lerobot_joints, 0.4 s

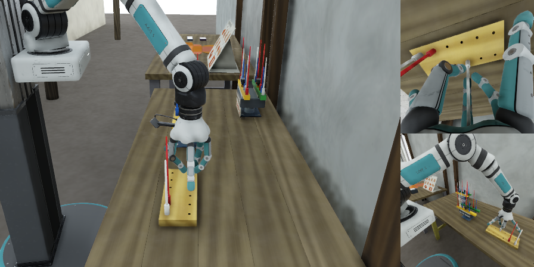R joints 48 54 80 0 46 -58, 481 -466 88, 0 0 -100, 98 18 0, 18, tips 0 -17 146, 108 -35 134, 10 13 147, -10 14 147, -112 -36 130. Torso joints 714. Base. Camera 361 -1269 561, 16 89 -42, 98 -17 2
{"j1.pos": 48.0, "j2.pos": 54.5, "j3.pos": 79.8, "j4.pos": -0.1, "j5.pos": 45.7, "j6.pos": -58.3, "grip.pos": 11, "thumb_x.pos": 0.0, "thumb_y.pos": -17.0, "thumb_z.pos": 146.2, "index_x.pos": 108.1, "index_y.pos": -34.8, "index_z.pos": 133.6, "middle_x.pos": 10.3, "middle_y.pos": 13.4, "middle_z.pos": 146.8, "ring_x.pos": -9.8, "ring_y.pos": 13.9, "ring_z.pos": 147.1, "little_x.pos": -112.4, "little_y.pos": -36.1, "little_z.pos": 129.5, "t1.pos": 714.4, "forward.pos": 0.0, "left.pos": 0.0, "turn_left.pos": 0.0}

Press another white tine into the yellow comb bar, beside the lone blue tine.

{"j1.pos": 47.9, "j2.pos": 54.4, "j3.pos": 80.0, "j4.pos": -0.1, "j5.pos": 45.6, "j6.pos": -58.2, "grip.pos": 10, "thumb_x.pos": 0.0, "thumb_y.pos": -15.5, "thumb_z.pos": 146.7, "index_x.pos": 112.2, "index_y.pos": -36.4, "index_z.pos": 129.6, "middle_x.pos": 8.8, "middle_y.pos": 11.9, "middle_z.pos": 146.8, "ring_x.pos": -8.9, "ring_y.pos": 11.9, "ring_z.pos": 147.0, "little_x.pos": -111.7, "little_y.pos": -36.3, "little_z.pos": 130.1, "t1.pos": 714.3, "forward.pos": 0.0, "left.pos": 0.0, "turn_left.pos": 0.0}
